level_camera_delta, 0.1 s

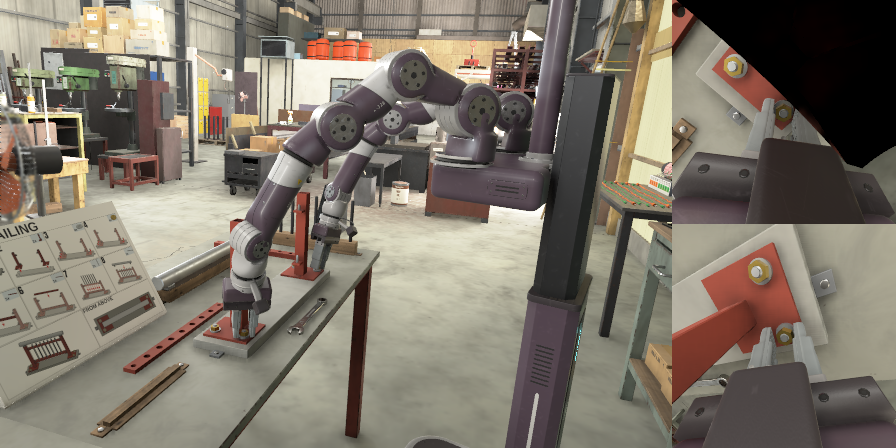R -28 482 1416, -22 96 -16, 47 25 85, 23. L -171 482 965, -10 96 26, 96 2 28, 23. Base. Camera 527, 1 24 97, 100 -5 0

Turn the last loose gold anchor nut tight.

R501500500510455508500 L500500500505454487500 B500500500
